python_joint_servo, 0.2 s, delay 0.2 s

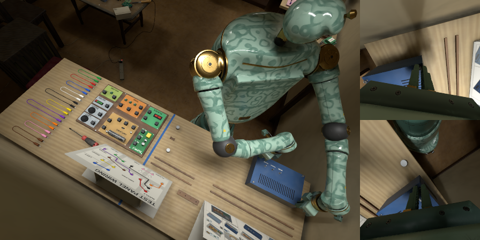R joints 61 -5 -95 85 89 -103 96, 313 106 90, 0 1 -100, -49 87 1, 8. L joints 61 18 -60 52 86 -100 -96, 572 205 90, 0 0 -100, 44 -90 0, 7. Torso joints 396. Base. Camera 503 -465 1034, -42 16 -89, 16 98 10
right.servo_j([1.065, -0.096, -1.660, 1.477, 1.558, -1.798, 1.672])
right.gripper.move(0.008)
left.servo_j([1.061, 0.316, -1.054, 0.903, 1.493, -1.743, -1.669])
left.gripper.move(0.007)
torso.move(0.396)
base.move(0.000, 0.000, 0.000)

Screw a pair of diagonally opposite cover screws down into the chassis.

right.servo_j([1.066, -0.094, -1.662, 1.478, 1.554, -1.798, 2.263])
right.gripper.move(0.000)
left.servo_j([1.061, 0.319, -1.057, 0.911, 1.490, -1.738, -2.260])
left.gripper.move(0.000)
